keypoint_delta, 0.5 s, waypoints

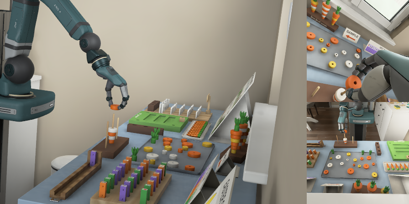R -99 349 1785, 6 100 7, 81 0 -58, 30, tips 15 25 124, 24 69 125, 7 71 125. Base. Camera 515, 2 18 98, 100 -10 0

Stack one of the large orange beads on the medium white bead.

R496509495510500493486500510t501512497i499494499m500494498 B500500500
